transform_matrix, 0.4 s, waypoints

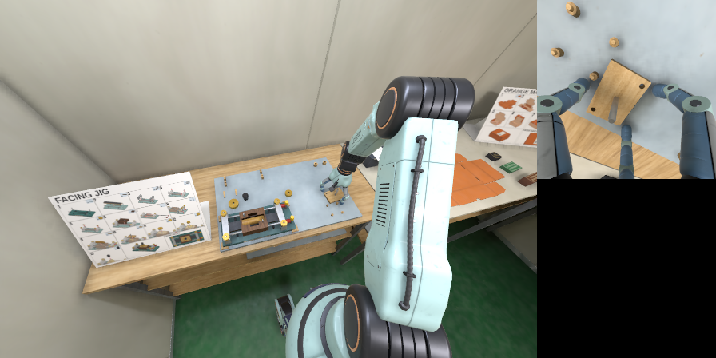R 430 -222 30, 0 0 -100, 99 11 0, 92, tips 0 -65 147, 42 24 147, -42 24 147. Base. Camera 44 192 734, 59 -15 -79, -24 -97 0
matrix: -0.114 0.993 0.002 0.430 0.993 0.114 -0.004 -0.222 -0.004 0.002 -1.000 0.030; gripper: 0.092; thumb: 0.000 -0.065 0.147; index: 0.042 0.024 0.147; middle: -0.042 0.024 0.147
base: 0.000 0.000 0.000

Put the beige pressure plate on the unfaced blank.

matrix: -0.114 0.993 0.003 0.430 0.993 0.114 -0.004 -0.222 -0.005 0.003 -1.000 0.029; gripper: 0.080; thumb: 0.000 -0.054 0.148; index: 0.037 0.021 0.147; middle: -0.039 0.022 0.148
